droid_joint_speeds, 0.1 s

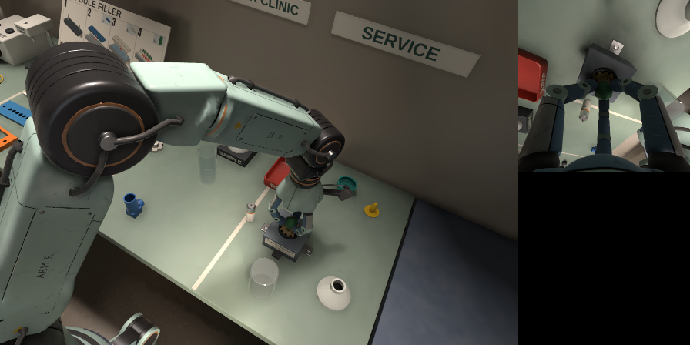R joints 21 16 97 5 57 153, 446 -168 903, 0 0 -100, -100 -6 0, 23, tips 0 -20 146, 17 9 146, -17 10 146. Torso joints 148. Base. Camera 40 -324 1526, 56 36 -75, 61 -79 8

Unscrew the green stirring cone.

[0.00, 0.01, 0.00, 0.00, 0.00, -0.28, 0.95, 0.000, 0.000, 0.000, 0.000, 0.000, 0.000, 0.000, 0.000, 0.000, 0.000, 0.000, 0.000, 0.00]
